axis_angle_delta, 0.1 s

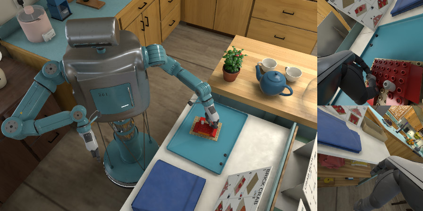R 352 -122 983, 0 0 -100, 99 16 0, 54, tips 15 0 124, 16 95 125, 6 43 74. L 250 503 862, 1 4 -100, -93 -37 -2, 4, tips 18 -33 106, 19 -59 108, 6 -44 64. Base. Camera 1050 115 2130, -62 8 -78, 19 98 -6

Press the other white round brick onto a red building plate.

right position: 0.0 0.0 0.0; gripper: 5.5; thumb: 0.0 0.0 0.0; index: 0.0 0.0 0.0; middle: 0.0 0.0 0.0
left position: 0.0 0.0 -0.1; rotation: -0.77 0.61 -0.19 0.1; gripper: 0.0; thumb: 0.1 -0.8 -0.4; index: 0.1 1.0 -0.5; middle: 0.0 0.0 0.0
base: 0.0 0.0 0.0
